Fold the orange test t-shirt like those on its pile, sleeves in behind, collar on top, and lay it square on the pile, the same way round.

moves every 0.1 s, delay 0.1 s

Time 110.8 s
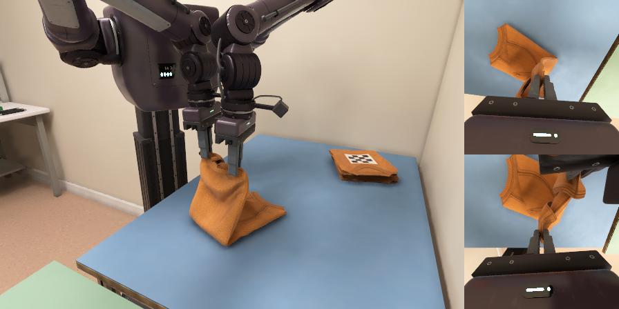C522 R485564416505600498461500408007e435464370 L502564392495600503462501408008e550466443

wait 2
R501500502500499500500 L501500502
R503501503 L503501503
R506503506 L506502505
R508504508 L508504508
R511506510500499500500 L510506510500499500500
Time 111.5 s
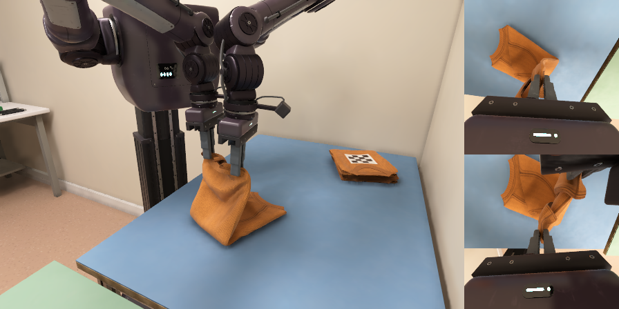C522 R487565417505600498462500408007e437464370 L504565393495600503462501408008e551466444

R513508511 L513508511
R514510511 L514510512
R514510511 L514510512500499500500
R513511512 L513511512
R513512511e519514507 L512512511
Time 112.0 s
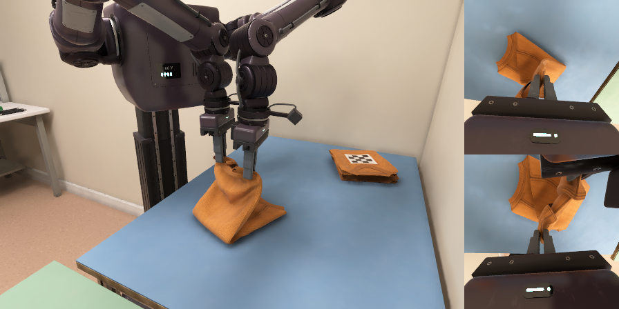C522 R495570423505600499463500407007e447468374 L512570399495600503463501407008e557468448

R512513511e518517506 L512512511
R511513510499500500500e517516506 L512512510499500500500
R511514509e516515507 L512514510499501500500
R511514510e515514508 L511515510
R511514510e514514508 L510515509499501500500
